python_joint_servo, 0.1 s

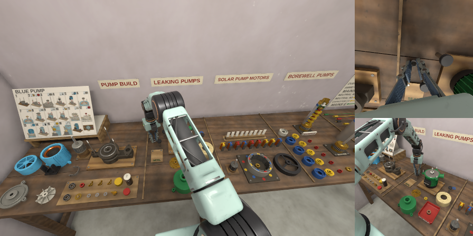R joints -13 71 2 58 -2 52 -2, 656 151 25, 0 0 -100, 29 -96 0, 18. Torso joints 436. Base. Camera 3 119 779, 73 -14 -66, -19 -98 0
arm.servo_j([-0.222, 1.233, 0.031, 1.014, -0.040, 0.899, -0.038])
arm.gripper.move(0.018)
torso.move(0.436)
base.move(0.000, 0.000, 0.000)

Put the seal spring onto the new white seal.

arm.servo_j([-0.218, 1.156, 0.033, 1.056, -0.039, 0.933, -0.041])
arm.gripper.move(0.011)
